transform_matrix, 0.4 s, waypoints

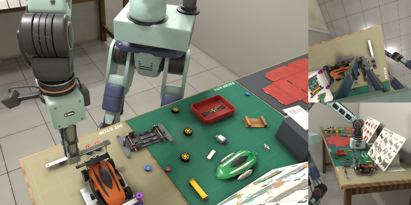R 603 -32 96, 1 0 -100, -71 -70 0, 14. Base. Camera 951 201 576, -76 -12 -64, -21 97 6
matrix: 0.702 -0.712 0.006 0.603 -0.712 -0.702 0.001 -0.032 0.004 -0.005 -1.000 0.096; gripper: 0.014
base: 0.000 0.000 0.000

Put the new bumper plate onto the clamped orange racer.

matrix: 0.689 -0.724 0.005 0.603 -0.724 -0.689 0.001 -0.034 0.003 -0.004 -1.000 0.087; gripper: 0.000
